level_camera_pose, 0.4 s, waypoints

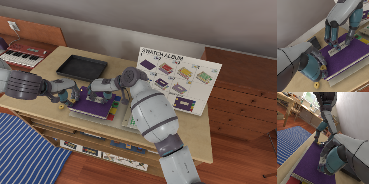R -161 573 415, -28 96 7, -93 -29 22, 26, tips 21 35 153, 30 81 155, 6 82 154. L -289 579 405, 1 100 -1, -29 -1 -96, 15, tips 23 -40 153, 33 -76 154, 9 -75 154. Base. Camera 672, 6 77 64, 100 -7 0
R460643354472596507407471522026t500500500i500500500m500500500 L428645351501600499471499404015t500500500i500500500m500500500 B500500500

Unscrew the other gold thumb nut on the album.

R460644354471596507407471522030t500497501 L428645351499600500545501411000t501487496i499504498m500505498
